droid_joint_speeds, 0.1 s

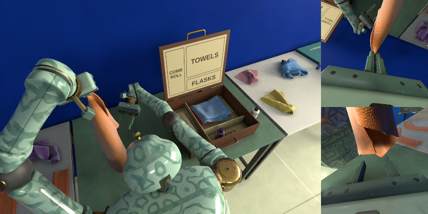R joints 110 -10 -103 15 -78 159 -171, 551 49 168, -76 57 -31, 60 80 0, 49. L joints 162 26 -70 80 163 -146 -56, 455 127 522, 62 -15 -77, 2 99 -17, 4. Torso joints 157. Base. Camera -30 48 924, 62 -22 -75, -38 -92 -5

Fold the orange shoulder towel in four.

[0.00, 0.00, 0.00, 0.00, 0.00, 0.00, 0.00, 0.55, 0.00, 0.00, 0.00, 0.00, 0.00, 0.00, 0.00, 0.97, 0.000, 0.000, 0.000, 0.00]
